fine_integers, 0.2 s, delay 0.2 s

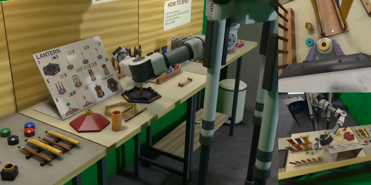R 711 92 39, 24 -67 -71, -94 -34 0, 47. Base. Camera -784 1062 677, 78 -50 -38, -54 -84 0
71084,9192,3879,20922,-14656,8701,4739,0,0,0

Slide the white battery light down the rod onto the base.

69805,9856,13188,20740,-14825,8669,3753,-2,-1,0
